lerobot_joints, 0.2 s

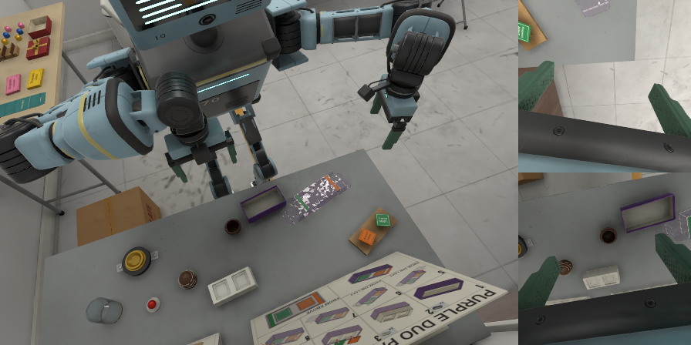R joints 147 32 -87 110 -63 98 -99, 418 -110 250, 0 0 -100, 0 100 0, 110. L joints 132 63 -78 108 -76 106 -63, 465 331 204, 0 -7 -100, -94 35 -2, 110. Torso joints 340. Camera 807 -90 785, -51 13 -85, 38 92 -9
{"right_j1.pos": 147.4, "right_j2.pos": 32.3, "right_j3.pos": -86.6, "right_j4.pos": 110.4, "right_j5.pos": -63.4, "right_j6.pos": 98.0, "right_j7.pos": -99.2, "right_grip.pos": 100, "left_j1.pos": 132.0, "left_j2.pos": 63.4, "left_j3.pos": -78.1, "left_j4.pos": 108.2, "left_j5.pos": -75.7, "left_j6.pos": 105.7, "left_j7.pos": -62.8, "left_grip.pos": 100, "t1.pos": 339.7}

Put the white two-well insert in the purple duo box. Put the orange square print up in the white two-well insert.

{"right_j1.pos": 147.2, "right_j2.pos": 32.3, "right_j3.pos": -86.7, "right_j4.pos": 110.5, "right_j5.pos": -63.6, "right_j6.pos": 97.8, "right_j7.pos": -99.2, "right_grip.pos": 100, "left_j1.pos": 134.2, "left_j2.pos": 62.0, "left_j3.pos": -80.9, "left_j4.pos": 107.7, "left_j5.pos": -76.5, "left_j6.pos": 105.8, "left_j7.pos": -62.2, "left_grip.pos": 100, "t1.pos": 340.8}
